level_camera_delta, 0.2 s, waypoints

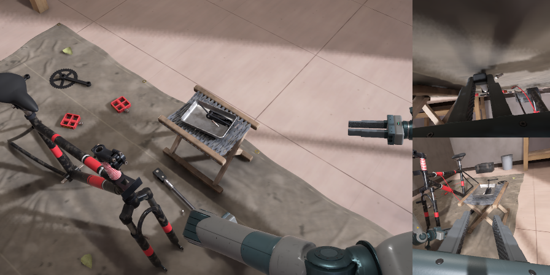R 534 1161 878, -94 26 23, 31 33 89, 45. L -14 1566 723, -58 51 63, -73 0 -68, 23. Camera 1596, 1 81 58, 100 -1 0

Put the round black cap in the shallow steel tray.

R500500500 L497478503503500502477
